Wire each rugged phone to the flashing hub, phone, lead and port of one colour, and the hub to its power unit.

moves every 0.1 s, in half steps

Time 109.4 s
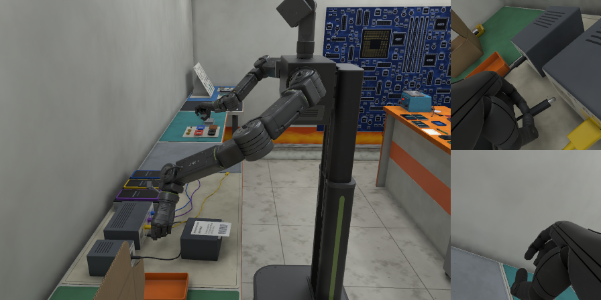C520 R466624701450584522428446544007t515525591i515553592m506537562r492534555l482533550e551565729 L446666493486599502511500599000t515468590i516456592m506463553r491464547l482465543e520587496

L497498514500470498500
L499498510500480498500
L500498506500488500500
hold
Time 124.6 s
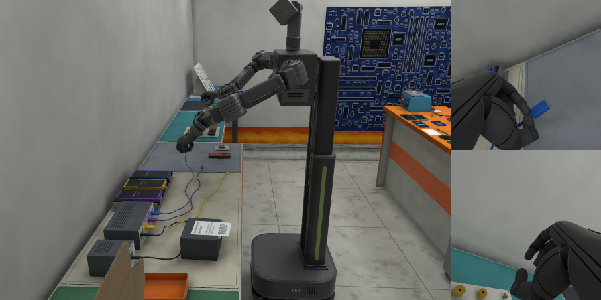C520 R467625777450584522428446544007t515525591i515553592m506537562r492534555l482533550e553565805 L450655653493599515593501537000t514470590i516457591m506463553r492466548l482466543e506586592

L508476423533464514500r500499499l500499499
L507484415531462516500
L509488411525458515500
L508492405517456511500
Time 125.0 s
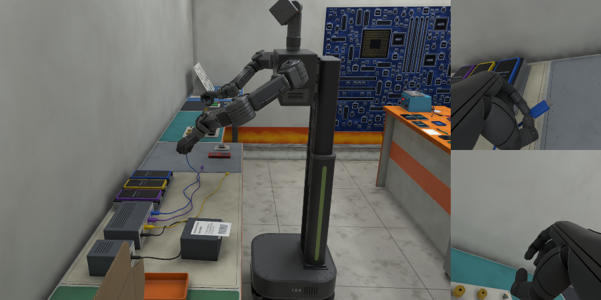C520 R468624777450584522428446544007t515525591i515553592m506537562r492534555l482533550e553565805 L451652641481594528583501555000t514470590i516457591m506462553r492465547l482465542e514586581

L508496403510454507500r499499500e536500460
L506502403502452500500e522494473
L506506405494452494500
L505508410487454485500
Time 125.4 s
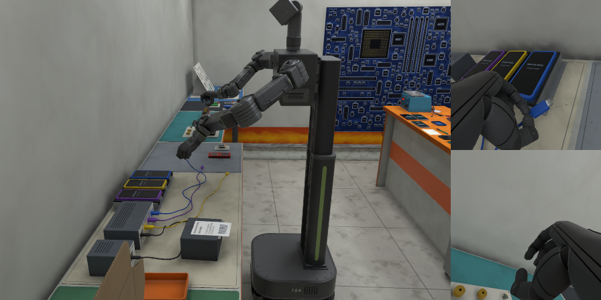C520 R468624777450584522428446544007t515525591i515553592m506537562r492534555l482533550e553565805 L451653626474594523567500574000t514470590i516457591m506462553r491464547l482465542e519586575

L503512418483456479500e486486507
L502516424480460473500e473478518
L502524430482464471500e459462526
L502538436487468477500e460462528
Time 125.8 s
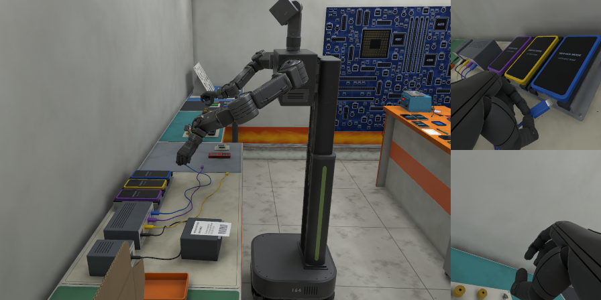C520 R467624777450584522428446544007t515525591i515553592m506537562r492534555l482533550e553565805 L452656614483598510550500587000t514470590i516457591m506462553r491464547l482465542e516583576

L503550442491472484500e466474528
L503554452496478492500e479496523
L502550462498484496500e491510517
L503534476500490500500e495512512
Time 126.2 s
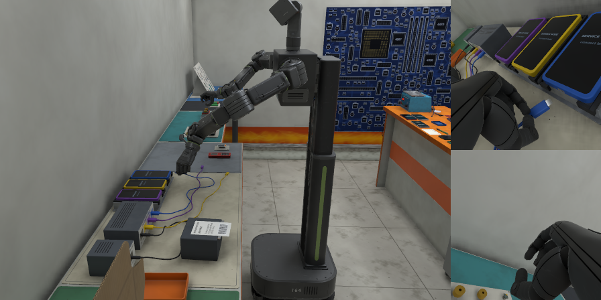C520 R467624777450584522428446544007t515525591i515553592m506537562r492534555l482533550e553565805 L452664607487599506539500592000t514470590i516457591m506462553r491464547l482465542e513581580

hold
hold
hold
hold
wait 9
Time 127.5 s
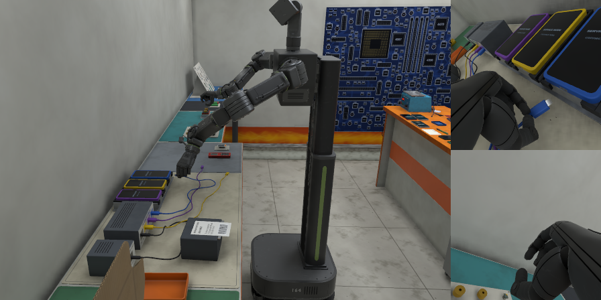C520 R467624777450584522428446544007t515525591i515553592m506537562r492534555l482533550e553565805 L452665606487599505538500592000t514470590i516457591m506462553r491464547l482465542e512581580

L500500504498488496500t502488493i503511492l500500501e485496519
L496500508498478494500t503480487i504518485m500500501e472494536
L493498510496468492500t504476482i506521480e461490550
L493498512496464492500t504475482i506522480e459488556
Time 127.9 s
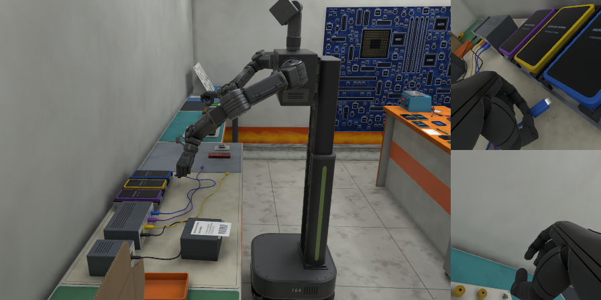C520 R467624777450584522428446544007t515525591i515553592m506537562r492534555l482533550e553565805 L451666607489599503528500596000t515469590i516457591m506462553r491464548l481465543e509581584

L493498512493462490500e460488562
L493498512493462490500i506522479m500500499e462486566
L493496510496466492500t505475481e462486566
L493496510496472494500t505475480l500500499e469486558
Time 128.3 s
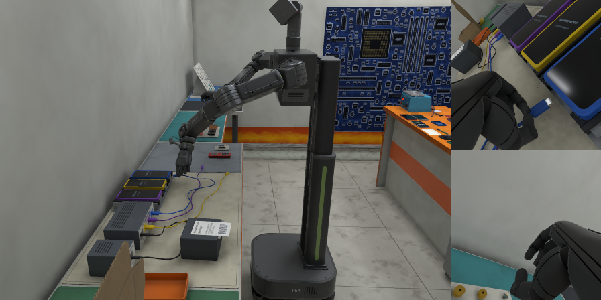C520 R467624777450584522428446544007t515525591i515553592m506537562r492534555l482533550e553565805 L450666609494600498509502600000t514468591i516457592m506462553r491464548l481465543e503579593

L496496506498480496500e478490541
hold
hold
hold
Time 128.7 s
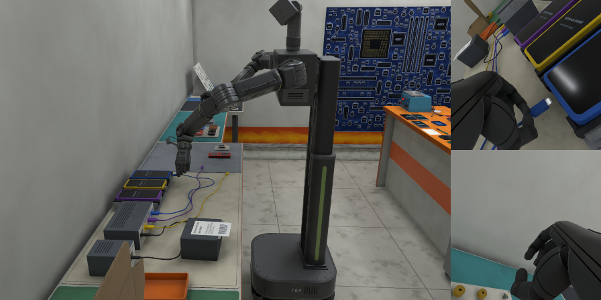C520 R467624777450584522428446544007t515525591i515553592m506537562r492534555l482533550e553565805 L450665609495600497502503600000t514468591i516457592m506462552r491464547l481465542e501577598

hold
hold
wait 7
L498498502496498496500e491498523
L494498504494494494500e486496539
